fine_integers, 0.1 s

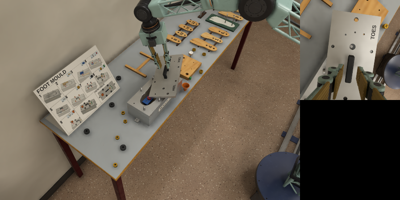R 970 206 211, -26 -13 -96, -87 -39 29, 34. Base. Camera 434 1081 1187, 36 -50 -79, -81 -59 1
96981,20649,21119,24138,-15680,-2184,3397,0,0,0

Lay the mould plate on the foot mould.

96842,20671,20719,24145,-15691,-2174,3398,-2,4,1
